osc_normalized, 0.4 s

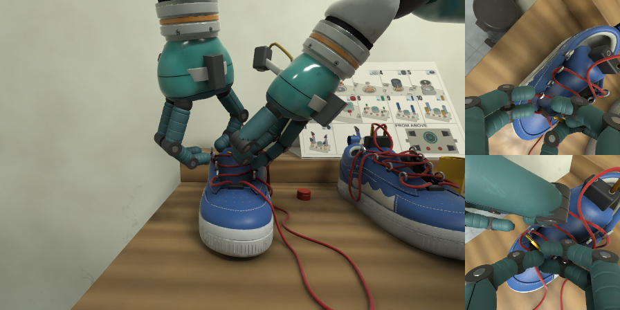R 464 -19 99, 35 52 -78, 80 -60 -4, 0, tips 0 -7 129, 12 6 131, -12 3 130. L 472 30 107, 40 -7 -92, 56 -77 30, 17, tips 0 18 129, 12 -16 131, -12 -17 130. Base. Head 0 10. Camera 187 -1 158, 98 0 -17, 0 -100 0

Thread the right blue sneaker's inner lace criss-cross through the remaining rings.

[0.073, 0.021, 0.048, -0.388, 0.120, -0.001, 1.00, 0.000, 0.000, 0.000, 0.000, 0.000, 0.000, 0.000, 0.000, 0.000, 0.077, 0.109, 0.000, -0.359, -0.145, 0.121, 0.72, 0.000, 0.000, 0.000, 0.000, 0.000, 0.000, 0.000, 0.000, 0.000, 0.000, 0.000, 0.000, 0.000, 0.000]
